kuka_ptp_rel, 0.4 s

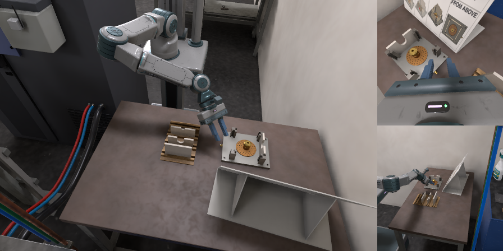R joints 21 77 74 118 45 -46 76, 547 354 917, 51 53 -68, 72 -69 0, 33. Torso joints 560. Base. Camera 1125 284 1624, -65 -7 -76, -17 98 5

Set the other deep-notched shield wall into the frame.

PTP_REL {A1 7.93, A2 -11.38, A3 -10.79, A4 -1.05, A5 13.73, A6 30.69, A7 -22.77}
